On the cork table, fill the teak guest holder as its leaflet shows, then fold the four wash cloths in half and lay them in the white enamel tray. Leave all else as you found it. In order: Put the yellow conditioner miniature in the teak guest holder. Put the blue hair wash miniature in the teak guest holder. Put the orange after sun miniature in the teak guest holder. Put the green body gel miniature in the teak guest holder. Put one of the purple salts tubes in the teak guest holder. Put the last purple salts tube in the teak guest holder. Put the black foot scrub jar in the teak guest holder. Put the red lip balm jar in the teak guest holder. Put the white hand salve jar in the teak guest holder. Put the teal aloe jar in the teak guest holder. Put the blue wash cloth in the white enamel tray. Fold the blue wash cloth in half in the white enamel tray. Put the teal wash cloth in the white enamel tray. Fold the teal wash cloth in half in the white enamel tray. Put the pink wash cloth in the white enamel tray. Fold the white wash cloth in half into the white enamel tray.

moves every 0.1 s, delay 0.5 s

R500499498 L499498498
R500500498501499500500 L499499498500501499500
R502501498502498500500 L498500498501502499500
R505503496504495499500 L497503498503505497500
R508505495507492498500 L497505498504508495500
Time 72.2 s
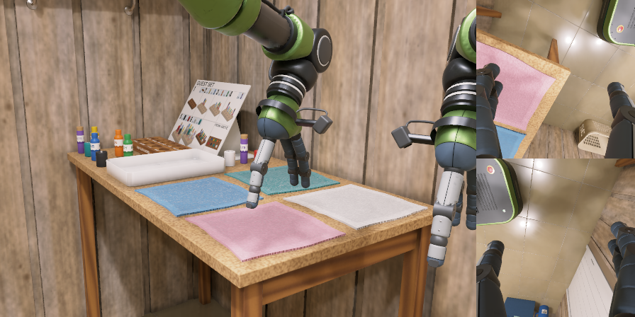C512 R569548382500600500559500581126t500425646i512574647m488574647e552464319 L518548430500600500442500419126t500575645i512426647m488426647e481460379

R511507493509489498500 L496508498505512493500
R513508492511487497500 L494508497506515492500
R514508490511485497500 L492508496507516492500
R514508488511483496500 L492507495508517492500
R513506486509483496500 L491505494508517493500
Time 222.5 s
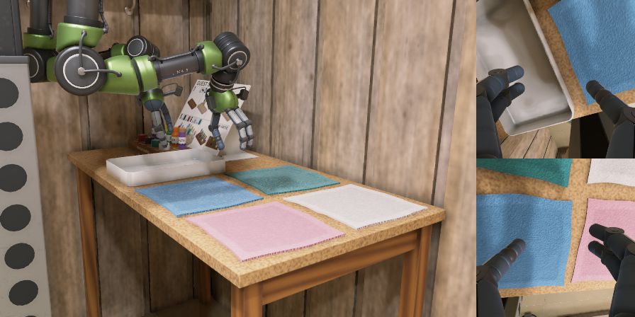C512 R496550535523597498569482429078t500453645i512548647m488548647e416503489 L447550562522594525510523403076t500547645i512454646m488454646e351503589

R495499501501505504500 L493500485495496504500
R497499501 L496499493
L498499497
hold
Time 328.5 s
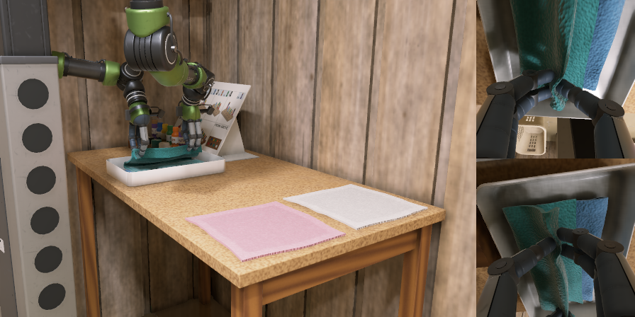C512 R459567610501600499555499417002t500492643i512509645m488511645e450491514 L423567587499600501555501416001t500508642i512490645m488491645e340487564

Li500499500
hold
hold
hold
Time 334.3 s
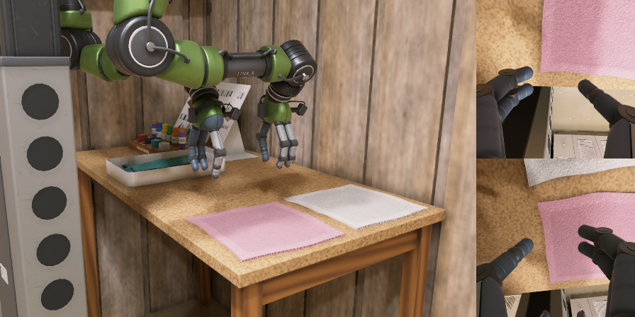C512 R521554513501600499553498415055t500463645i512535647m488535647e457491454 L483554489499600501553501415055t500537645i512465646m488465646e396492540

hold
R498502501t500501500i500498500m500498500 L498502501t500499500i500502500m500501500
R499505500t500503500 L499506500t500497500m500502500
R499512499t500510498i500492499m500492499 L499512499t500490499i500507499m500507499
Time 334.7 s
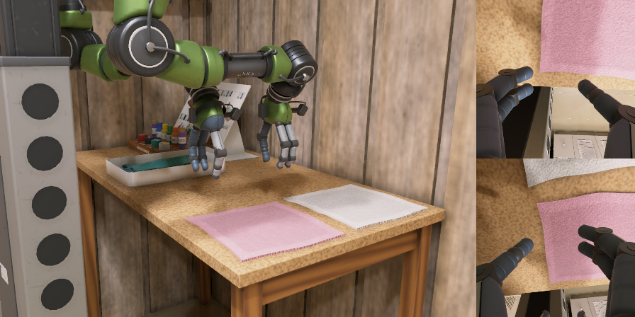C512 R522555512501600499553499415055t500463645i512535647m488535647e457491454 L484554488499600501553501415055t500537645i512465646m488465646e397492539

R500517498t500501500i500499500m500499500 L499517499t500499500i500501500m500501500
R499523498500501500500t500507499i500494499m500494499 L498523499500501500500t500494499i500506499m500506499
R499527499t500500501i500499500m500499500 L498527500t500500501i500502501m500502501
R498529499t500504500i500497500m500497500 L498529500t500496500i500503500m500503500
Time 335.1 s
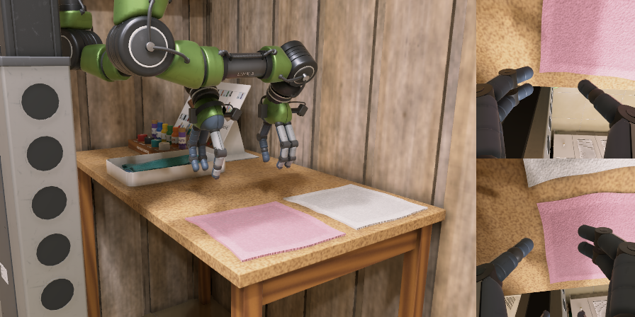C512 R522555512501600499553499415055t500464645i512535647m488535647e457491454 L484555488499600501553501415055t500537645i512465646m488465646e397492539

R499529499t500499501i500501501m500501501 L498530500500501500500t500500501i500500501m500501501
R499529499500501499500i500500501m500500501 L498529500
R499528499 L499529500
R499525499m500499500 L499525500
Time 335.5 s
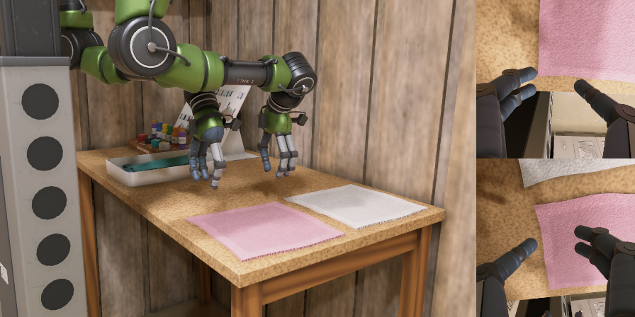C512 R522560512501600499553499415045t500469645i512531646m488531646e457491455 L484560488499600501553501415046t500532645i512469646m488468646e398492539

R499520499 L499520500
R499514500 L499514500
R499509500 L499509499
hold
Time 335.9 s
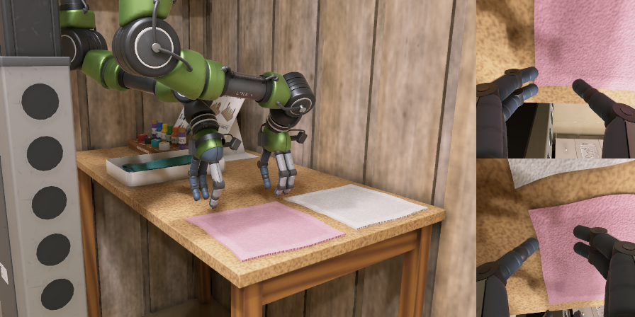C512 R522571512501600498552498415042t500470645i512530647m488530647e459492456 L483571488499600501552502414042t500530645i512471647m488471647e400492538

hold
hold
L499500500
R498501500 L499501500
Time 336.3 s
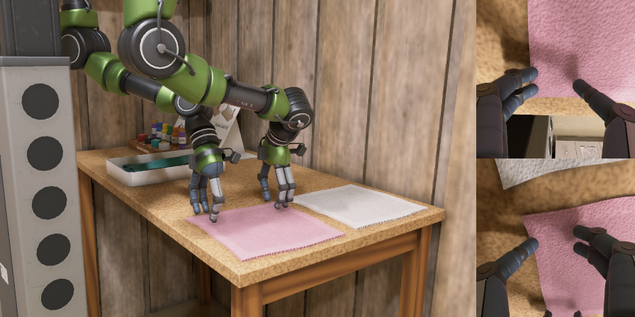C512 R522580511501600498551498414042t500470646i512529647m488529647e461492457 L483580488499600501552502414042t500530646i512471647m488471647e402491537

R498502500 L499503500
R499503500 L499503500
R499503500 L499504500
R499504500 L499504500
R499504500 L499504500
hold
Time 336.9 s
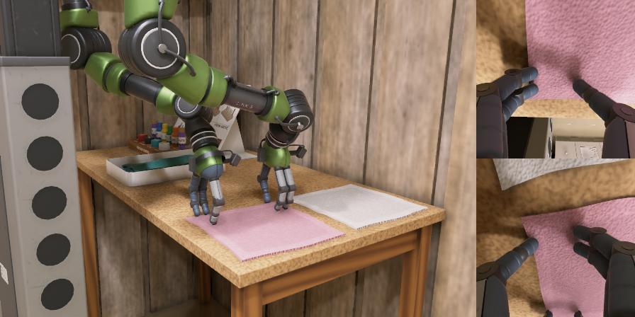C512 R522581511501600499551498414042t500470646i512529647m488529647e461492457 L483581488499600501552501414042t500530646i512471647m488471647e403491537

Lt500501500i500501499
Ri500499499 Li500502499
Lm500501499
Rt500499500 Li500502500
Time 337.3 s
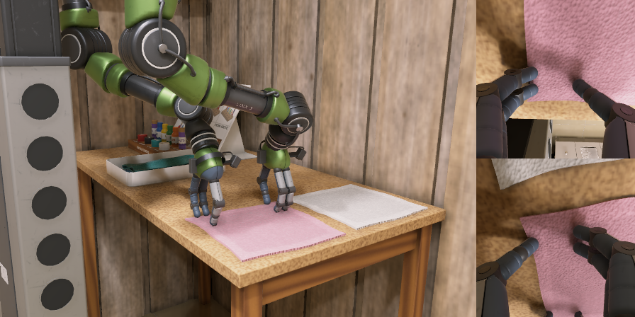C512 R522582511501600499551498414042t500470645i512529647m488529647e462492457 L483581488499600501552501414042t500530645i512470647m488471647e403491536

Li500502500
Rm500499500 Lt500502501m500501500
hold
Ri500498501 Li500503500
Rt500498501
L499503501
Rt500501501i500496500m500497500 Lt500499500i500504500m500504500
Rt500507499i500493499m500494499 Lt500493498i500506499m500505499
Rt500516495i500487496m500488497 Lt500484496i500512498m500511498
Rt500520493i500484495m500484496 Lt500478493i500516496m500515496
R500502499t500519493i500485496m500484496 Lt500479493i500517496m500516496
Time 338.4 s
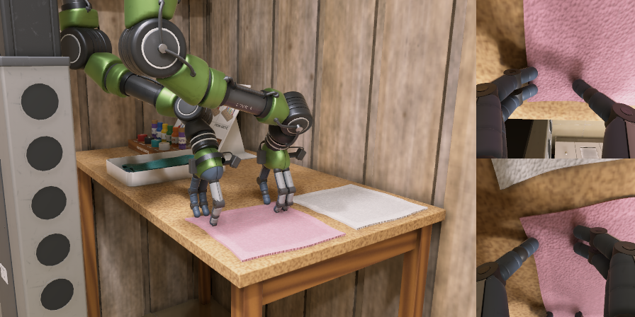C512 R522582511501600499551498414042t500470645i512530647m488529646e462492457 L483582488499600501552501414042t500529645i512470646m488470646e403491536

Rt500510497 Li500514496m500513497
R499501500t500501501i500496500m500495500 L499501499t500497501i500506499m500506500
R499502500t500497504i500500502m500500502 L498502499t500503503i500501501m500501501
Rt500495504i500502502m500502502 Lt500505504i500499502m500499502
R499502500t500495503i500503502m500502502 L498503500t500506504i500498502m500498502
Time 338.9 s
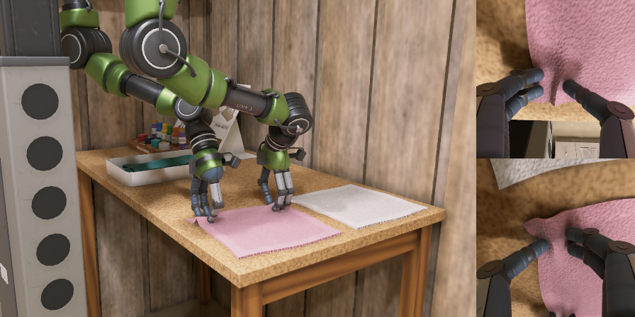C512 R522582511501600498552498414016t500486641i512517644m488519644e462492457 L483582488499600501552501414016t500513641i512480644m488481644e403491536

R499503500i500503502 Lt500506503
Rt500495502m500503502 Lt500504503i500498502m500498502
Ri500504502 Lt500504502i500497502m500497502
Rt500494503i500505502m500504502 Lt500506502i500496502m500496502
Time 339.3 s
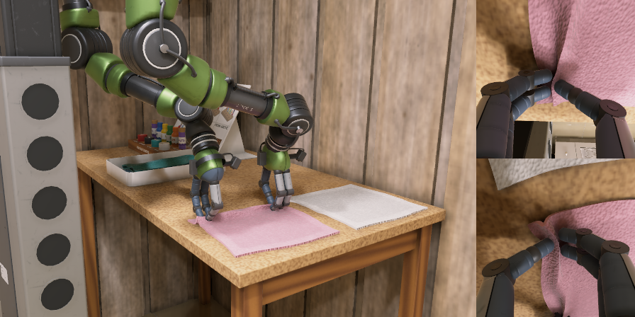C512 R522583511501600498551498414006t500490641i512512643m488513643e462492457 L484582488499600501552501414003t500507640i512487643m488487643e404491536

Rt500492503i500508502m500507502 Lt500509502i500493502m500494502
Rt500490503i500509503m500508503 L498503501t500511503i500492502m500492502
Rt500489503i500510503m500509503 Lt500511502i500491502m500491502
R499503499t500488503i500510503m500510503 Lt500511502i500491502m500491502
R499503499t500488503i500511503m500511503 Lt500511502i500491502m500491502
R499503499t500488503i500511503m500512503 Lt500510502i500491502m500492502
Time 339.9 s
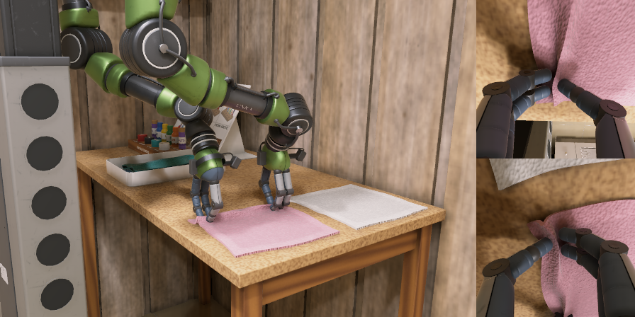C512 R522582511501600499551498414008t500488642i512512644m488513644e462492458 L484582488499600501552501414007t500511643i512487645m488487645e404491536

Rt500493502i500505502m500506502 Lt500506502i500495502m500495502
Rt500501500i500499500m500499500 Lt500496500i500503500m500503500
Rt500508498i500493499m500494499 L497503501t500487496i500510497m500510497
R499503499t500514495i500489497m500489497 Lt500479491i500516494m500516494
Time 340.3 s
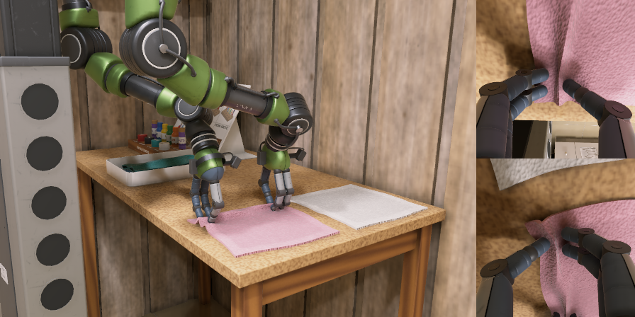C512 R522582512501600499551498414014t500484643i512515645m488515645e462492458 L484582488499600501552501414017t500517644i512483645m488483645e404491536

Rt500518493i500486495m500486495 Lt500479491i500517494m500517494
Rt500518492i500484494m500484494 L499502500t500486494i500513496m500513496
Rt500510496i500489496m500489496 L499502500t500492497i500508498m500508498
R499502500t500505499i500494499m500494499 Lt500495499i500505499m500505499
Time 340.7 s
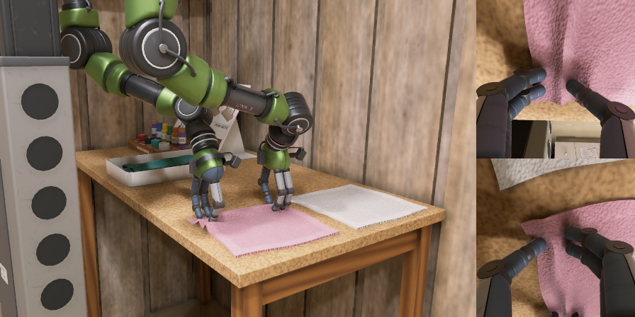C512 R522582512501600499551498414022t500480644i512519646m488519646e462492457 L484582488499600501552501414023t500521645i512481646m488481646e404491536

R499502500t500502501i500497500m500497500 L499503500t500498500i500503500m500503500
R499503500t500499502i500499501m500498501 Lt500501502i500501501m500501501
Rt500497502i500500501m500500501 Lt500503502i500499501m500499501
Rt500496502i500501501m500500501 Lt500504503i500498502
